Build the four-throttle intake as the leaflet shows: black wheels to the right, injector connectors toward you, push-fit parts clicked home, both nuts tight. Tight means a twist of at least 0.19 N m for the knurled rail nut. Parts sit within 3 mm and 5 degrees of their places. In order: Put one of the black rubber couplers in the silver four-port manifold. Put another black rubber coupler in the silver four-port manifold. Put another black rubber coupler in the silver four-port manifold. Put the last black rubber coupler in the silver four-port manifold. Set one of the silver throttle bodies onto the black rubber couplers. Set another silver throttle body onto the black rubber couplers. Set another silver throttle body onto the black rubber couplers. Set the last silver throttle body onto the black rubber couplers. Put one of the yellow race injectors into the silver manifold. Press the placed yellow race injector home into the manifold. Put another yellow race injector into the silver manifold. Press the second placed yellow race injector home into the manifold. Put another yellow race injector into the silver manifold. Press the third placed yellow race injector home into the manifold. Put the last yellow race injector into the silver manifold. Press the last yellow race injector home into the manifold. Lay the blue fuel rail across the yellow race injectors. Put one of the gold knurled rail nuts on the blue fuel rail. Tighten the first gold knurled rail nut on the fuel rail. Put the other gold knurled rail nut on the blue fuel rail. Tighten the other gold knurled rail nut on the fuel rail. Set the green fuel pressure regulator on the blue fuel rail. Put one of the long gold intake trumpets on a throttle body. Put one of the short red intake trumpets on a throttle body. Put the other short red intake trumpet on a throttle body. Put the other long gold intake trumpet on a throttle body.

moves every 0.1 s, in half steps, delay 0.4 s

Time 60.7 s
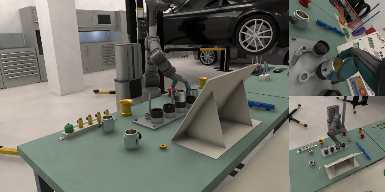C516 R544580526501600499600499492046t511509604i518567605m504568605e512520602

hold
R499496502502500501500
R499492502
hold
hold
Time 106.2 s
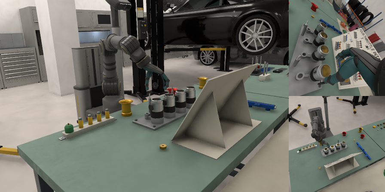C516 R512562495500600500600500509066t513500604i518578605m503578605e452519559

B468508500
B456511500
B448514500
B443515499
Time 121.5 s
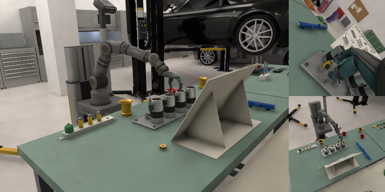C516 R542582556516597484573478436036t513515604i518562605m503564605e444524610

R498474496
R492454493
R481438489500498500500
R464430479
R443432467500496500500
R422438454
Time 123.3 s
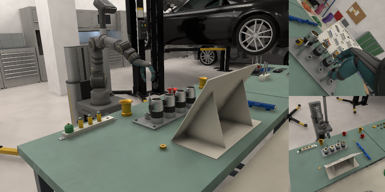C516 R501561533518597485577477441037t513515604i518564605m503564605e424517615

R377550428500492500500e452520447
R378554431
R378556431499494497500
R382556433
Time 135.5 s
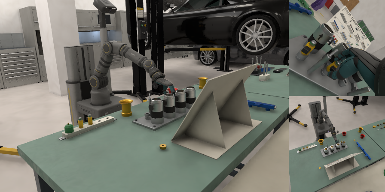C516 R531588539515597479557475422037t513515604i518564605m503565606e447525612

Rt499499500i500499500m500494500
Rt499500500i500498500m500499500
R498500499500502500500t501505499i499497499m500499499
Rt501510498i499494499m500499499
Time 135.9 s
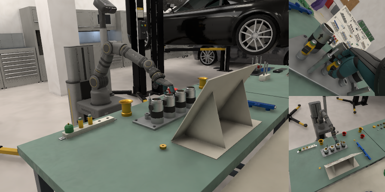C516 R531588539515597479558475422028t513519605i518560606m503559606e447525612

Rt501509498
Rt501509498i500494499m501497499
hold
hold
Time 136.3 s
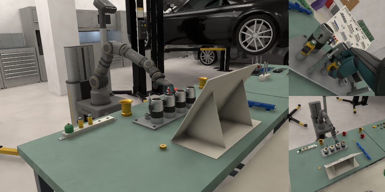C516 R531588539515597479557474422027t513519605i518558606m503558606e447525612

R501500498m500496499
Ri499493498
Rt500509498
hold
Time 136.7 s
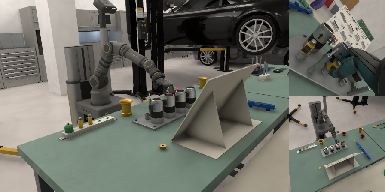C516 R531588539515597479557474422025t513520604i518558606m504558606e448525612

Rt500510498
hold
hold
R498500499500492500500t501511498
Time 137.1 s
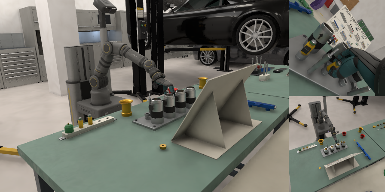C516 R531588539515597479557475422025t513520604i518557605m503557605e448525612

R497500498500482500500
R497500498500474500500
R498500496500468500500
R498500496501468498500i500493498
R496500495501472498500
R498500496501480498500
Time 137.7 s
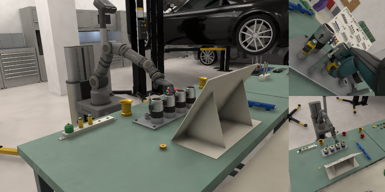C516 R531588539516597480561475425025t513520604i518558605m503557605e447525611

hold
hold
hold
hold
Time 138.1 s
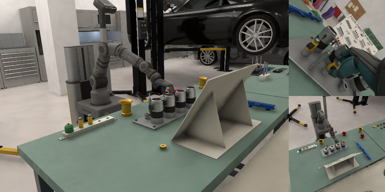C516 R531588538519597483572475436025t513520604i518557605m503557605e442524606

hold
R500498500t500509498i500495499m500497499
Rt500503500i500498500m500499500
R500496500t500499500i500501500m500501500
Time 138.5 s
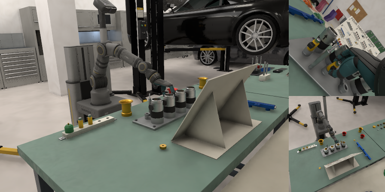C516 R531588538520597484574475438025t513520604i518557605m503557605e440525604

R499494497t500499500i500501500
R499486497t500498500i500502500m500502500
R498476499t500498500i500502500m500503500
R495468501t500495500i500505500m500506500
R489466503t500497500
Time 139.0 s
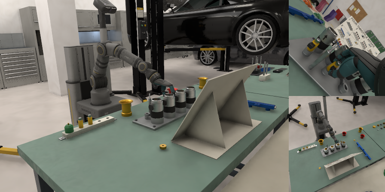C516 R531588539520597484574475438026t513519605i518558605m503558606e440525604

R478474506
R471484506
R475492506
hold
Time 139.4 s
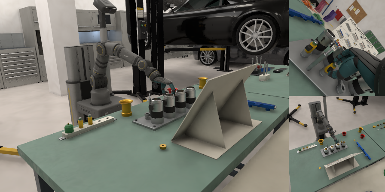C516 R530585539520597484574475438034t513516605i518562605m503562606e439524604

hold
R497500501
hold
hold
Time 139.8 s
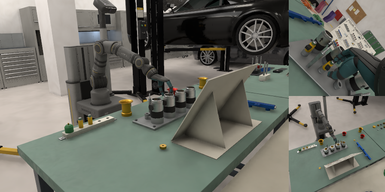C516 R527582540520597484574474438037t513515605i518564605m503564606e436522606

Ri499500500
R498502499
R501506498498500499500
R501510498
R500512500
R498514499
R498516499
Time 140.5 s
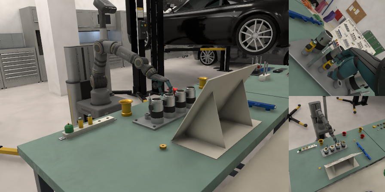C516 R526582540520597484574475438037t513515605i518564605m503564606e435522607

R498520499
R499524497i501497500
R499528497
R499532497i500494500
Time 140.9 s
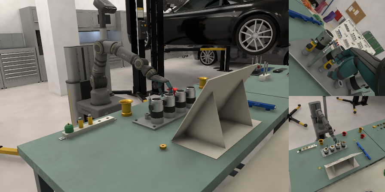C516 R526583540521596483574473438038t513514605i517565605m503564606e436522607

R499536497i500494500
R502502497500500500500i500494500
Ri500493500
hold
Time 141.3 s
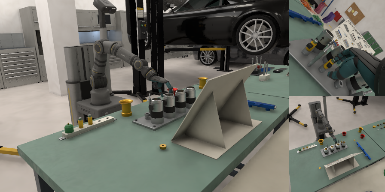C516 R526584540522596482574471439039t513514605i518568605m503564606e436522607

R501504498i500494500
hold
Ri500496500
hold
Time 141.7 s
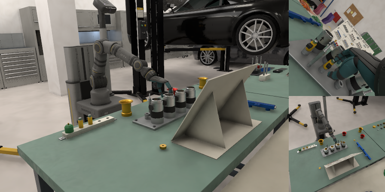C516 R526584540524595481573470439038t513514605i518565605m503564606e435522607

R500500500i500497500
R500492500
R500488500
Ri500498500
Ri500502500
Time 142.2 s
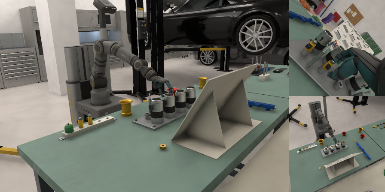C516 R527583540523595481573470439037t513514605i518563606m503564606e436522607

Ri500504500
hold
hold
R494484499
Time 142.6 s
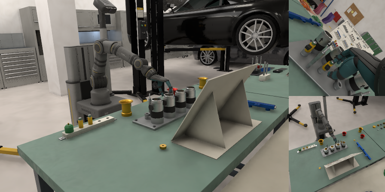C516 R527582540523596481573471439036t513514605i518560606m503564606e435522607

R484470495
R457460494500502500500
R431462492502504501500
R399464487502506501500
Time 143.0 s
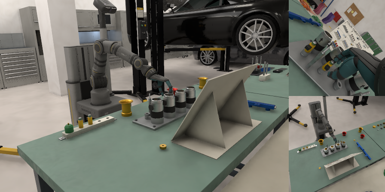C516 R527582540523596482573471439037t513514605i518564606m503564606e435522607

R376470483502508501500
R365476474501510503500
R360486466501512503500
R361494453501512503500
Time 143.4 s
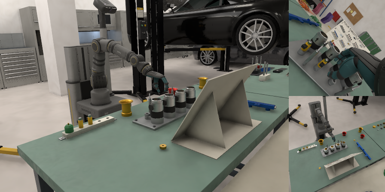C516 R520576539522596481573471438038t513514605i518564606m503565606e431520610

R361500440501512503500
R366506428502512501500
R369512419502512501500
R373516412502514501500
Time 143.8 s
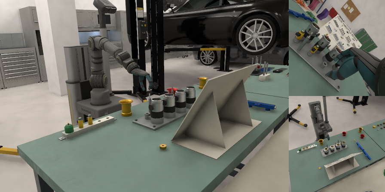C516 R499572535521596481569472434038t513514605i518564606m503565606e423516619

R375520408501514503500
R376522407501514503500
R378522408501512503500
R379522406502512501500
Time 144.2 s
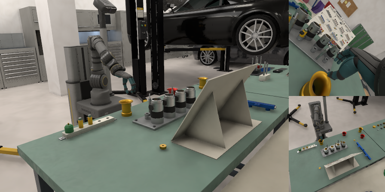C516 R478573524519596480565473429038t513514605i518564606m503565606e421516620

R381522407502512501500
R384526409502512501500
R392528418499510502500
R415534436499508502500
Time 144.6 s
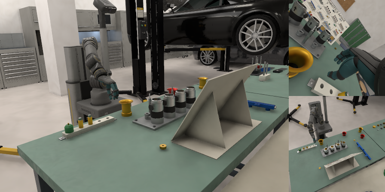C516 R460576511517596479560474425038t513514605i518564606m503565606e415518612

R438538455
R467530474
R485518486
hold
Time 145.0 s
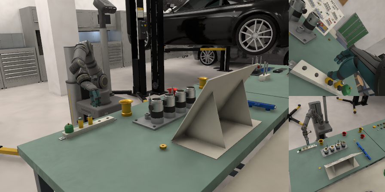C516 R440580495515597479556475421038t513514605i518564606m503565606e408523601

hold
hold
hold
hold
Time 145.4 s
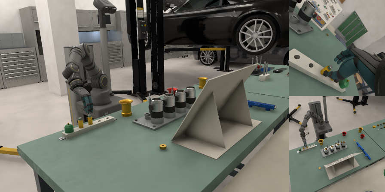C516 R434585491514597479555475420038t513514605i518564606m503565606e405527596

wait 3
R503504499500490500500
R503508499500478500500
R501510498500470500500
R501514498500468500500
R501530498500476500500
R503544499t500503500i500496500m501496500
